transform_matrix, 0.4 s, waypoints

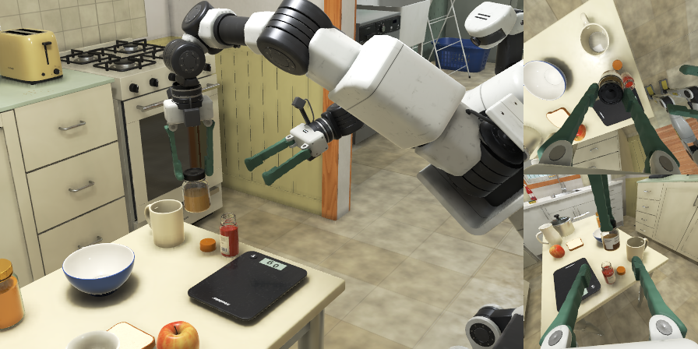R 627 263 186, 42 83 -37, 89 -45 0, 83. L 703 405 216, -1 -1 -100, -58 -82 1, 49. Camera -194 1300 723, 57 -73 -38, -79 -61 -3
right matrix: 0.166 0.893 0.417 0.627 0.334 -0.449 0.829 0.263 0.928 0.002 -0.373 0.186; gripper: 0.083
left matrix: 0.817 -0.577 -0.008 0.703 -0.577 -0.817 -0.009 0.405 -0.001 0.012 -1.000 0.216; gripper: 0.049

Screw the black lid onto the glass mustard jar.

right matrix: 0.167 0.895 0.414 0.621 0.336 -0.446 0.829 0.254 0.927 0.001 -0.375 0.190
left matrix: 0.681 -0.732 0.010 0.733 -0.732 -0.681 0.005 0.466 0.003 -0.011 -1.000 0.204; gripper: 0.035
